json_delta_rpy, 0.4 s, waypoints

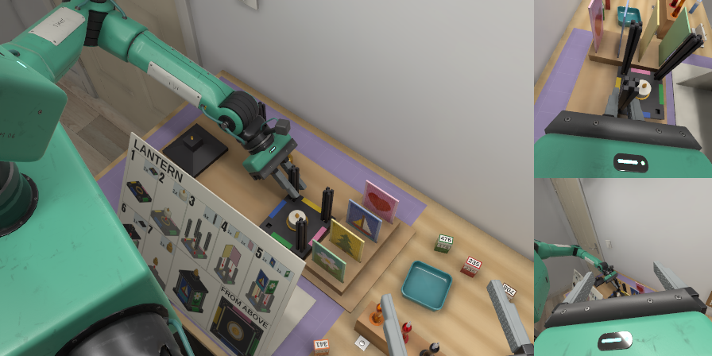R 394 -329 472, 47 88 -7, 88 -47 1, 110. L 496 78 75, 20 -72 -67, -96 -27 0, 15. Camera 145 -396 1035, 28 47 -84, 82 -57 -5

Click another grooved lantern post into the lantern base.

{"right": {"position": {"x": 0.2, "y": -0.5, "z": 0.5}, "rotation": {"roll": 0.0, "pitch": -0.1, "yaw": 0.0}}, "left": {"position": {"x": -0.5, "y": 0.2, "z": 5.7}, "rotation": {"roll": 0.6, "pitch": 0.3, "yaw": -0.4}, "grip": 0.00}}
